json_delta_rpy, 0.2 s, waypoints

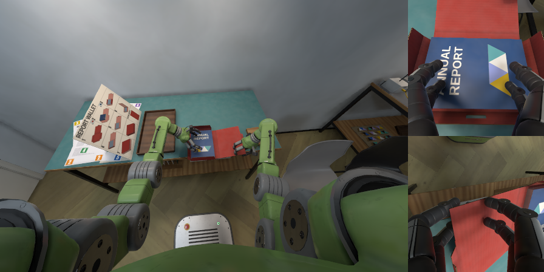R 486 -257 31, 1 38 -92, 1 92 38, 36, tips 19 -32 145, 18 21 143, -18 20 143, -18 -21 143. L 580 -10 43, -1 -71 -71, -100 2 0, 104, tips 19 60 147, 18 -60 147, -18 -61 146, -18 59 147. Base. Head -5 55. Camera 101 -7 780, 57 -5 -82, -9 -100 0

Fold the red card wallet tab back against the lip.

{"right": {"position": {"x": 47.3, "y": -1.4, "z": 0.0}, "rotation": {"roll": 0.6, "pitch": -0.1, "yaw": -0.1}, "grip": 0.48, "thumb": {"thumb_x": 0.0, "thumb_y": -7.4, "thumb_z": 1.4}, "index": {"index_x": 0.0, "index_y": 18.3, "index_z": 3.5}, "middle": {"middle_x": 0.0, "middle_y": 19.1, "middle_z": 3.7}, "ring": {"ring_x": 0.0, "ring_y": -20.0, "ring_z": 3.0}}, "left": {"position": {"x": -1.7, "y": -0.2, "z": -8.1}, "rotation": {"roll": 0.1, "pitch": -0.2, "yaw": -0.1}, "index": {"index_x": 0.0, "index_y": -0.4, "index_z": -0.1}, "middle": {"middle_x": 0.0, "middle_y": 3.6, "middle_z": 0.5}, "ring": {"ring_x": 0.0, "ring_y": -6.9, "ring_z": 2.0}}, "base": {"forward": 0.1, "left": 0.0, "turn_left": 0.0}, "head": {"pan": -0.1, "tilt": 0.0}}
